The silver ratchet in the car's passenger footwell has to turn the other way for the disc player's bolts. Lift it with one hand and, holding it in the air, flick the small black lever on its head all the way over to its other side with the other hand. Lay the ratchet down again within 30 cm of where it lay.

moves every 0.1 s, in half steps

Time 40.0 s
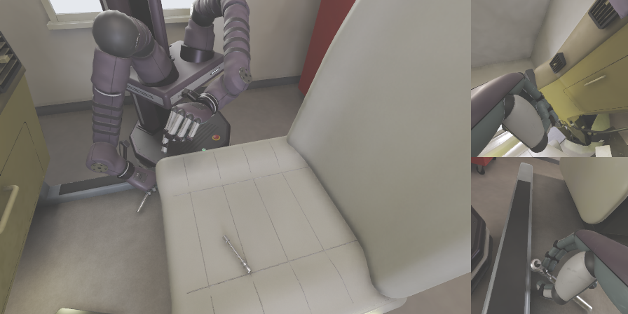C547 R428698394491595531598514484024t515522639i523561641m507562641r491532570l478531563e436558401 L464608357455557432517581556000t522453590i516457641m506465580r491468571l478468563e501558488

hold
hold
hold
R502498501t500505500i500494500m500495500
hold
R503496499i500494500m500495500
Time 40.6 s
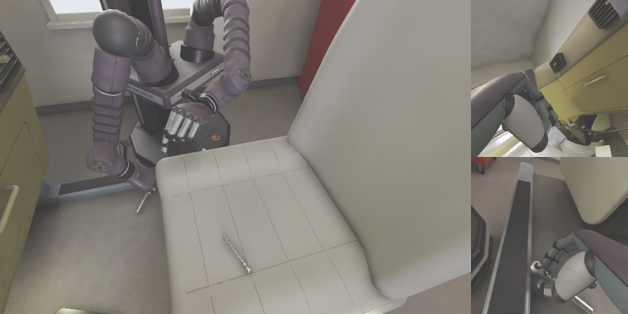C547 R428698394491595531598514484020t515524639i524559641m507559641r491532570l478531563e437558401 L464608357455557432517581556000t522453590i516457641m506465580r491468571l478468563e501558488

R502496501t500504500i500494500m500495500
R502496501t500504500i500494500m500495500
Rt500499500i500499499m500494500
Rm500494500
R501496503m500494500
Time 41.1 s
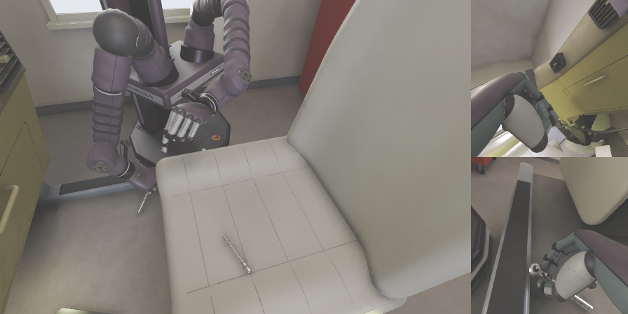C547 R428697394491595531598514484012t515525640i524554641m507551641r491532570l478531563e437558401 L464608357455557432517581556000t522453590i516457641m506465580r491468571l478468563e501558488

R499486506501496498500t500505499i500497499m500499499
R500478513504492497500t500510498i499495499m500499498r500500498l500501498
R500476527506488496500t500511498r500500496l500500497
R503482539509484495500m499497498
R503492539507484495500t501509498i499495498m499495497r500500496l500501497
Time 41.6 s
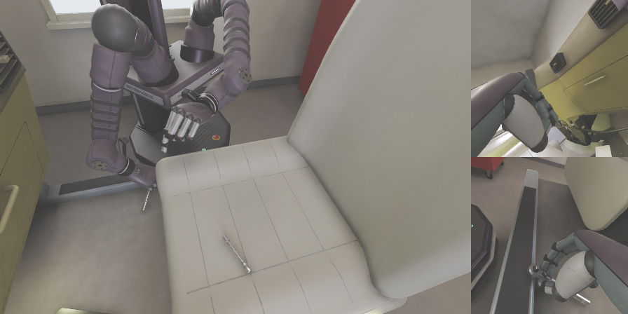C547 R428695397491594533598513488009t514528640i524553641m507551641r491532567l478532560e436556402 L464608357455557432517581556000t522453590i516457641m506465580r491468571l478468563e501558488

R501502530507488495500t501507498i499496498l500501498
Rt501502499i500498499m500499499r500500501l500500501
R499504506t500499500i500501500m501502500
Rt500497500i500504500m501504501
Rt500495500i500506500m501506500
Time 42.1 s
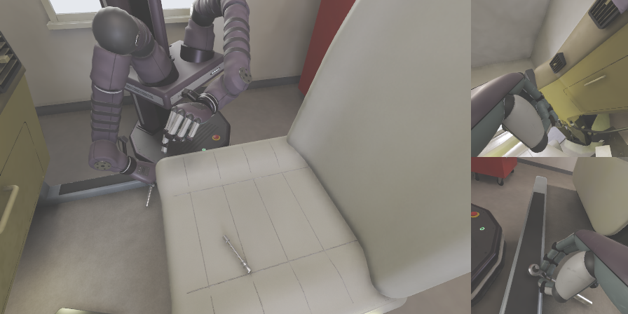C547 R429695402491593536599511495012t514527639i524555641m507553641r491532566l478532560e437557402 L464608357455557432517581556000t522453590i516457641m506465580r491468571l478468563e501558488

Rt500493500i500507500m500510500r500500502l500500501
Rt501493500i500504500m499507500r500500503l500500502
Rt501494501
Rm499500500r500500502
Rt501499501
Rt500505499i500498499m500498499r500500499
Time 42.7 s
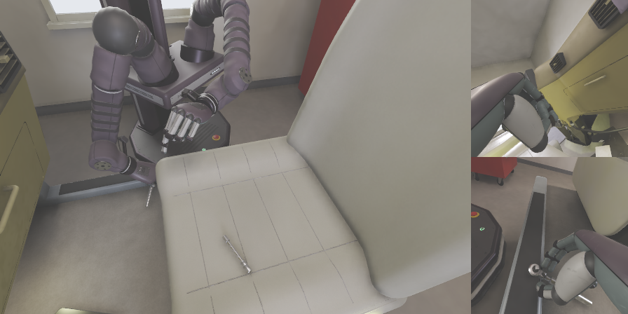C547 R429695401491593536599511495025t515521640i524560641m506561641r491532570l478532562e437557402 L464608357455557432517581556000t522453590i516457641m506465580r491468571l478468563e501558488

Rt501509498i499496499m500496498r500500496l500501497
R499500502498498499500t501510498m500496498
R500502491494496499500m500497499r500500496
R499504479489494499500t499496502i501503501m500503502r500500504l500499503
R499508475489494499500t499493502i501504501
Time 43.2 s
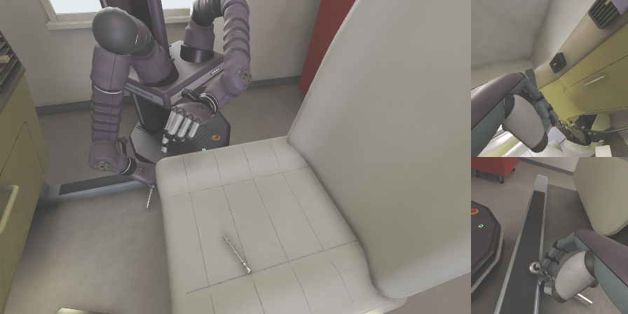C547 R429696399491594532599511497016t516527639i523558640m506559640r491532568l478532561e437557402 L464608357455557432517581556000t522453590i516457641m506465580r491468571l478468563e501558488

R499510479494496499500
R499508488t500498500r500500501
R497506496
hold
hold
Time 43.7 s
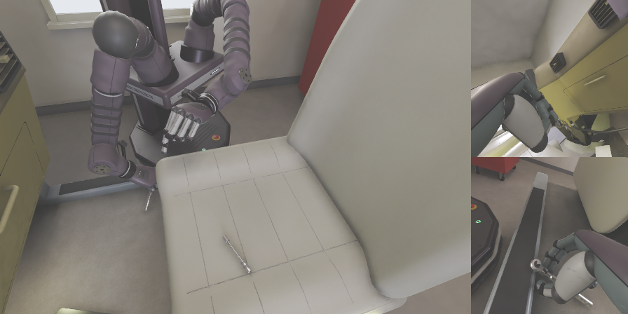C547 R428697397491595531599510498022t515523640i524561641m506561641r491532570l478532563e436559401 L464608357455557432517581556000t522453590i516457641m506465580r491468571l478468563e501558488

Ri500499500
hold
Rt500504500i500496500m500496500
R502496501t500505500i500495500m500494500
R504494500i500495500
